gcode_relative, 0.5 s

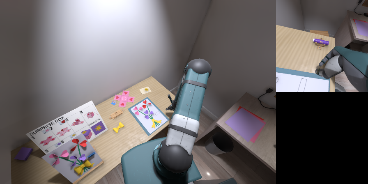R 439 -252 76, 33 41 -85, 4 -91 -42, 5, tips 16 33 124, 15 61 125, 6 44 74. Base. Camera 13 152 962, 61 -17 -78, -28 -96 0

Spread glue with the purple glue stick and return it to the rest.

G91 G1 X29.7 Y-116.3 Z4.1 A-21.2 B-2.0 C13.7 S4.5
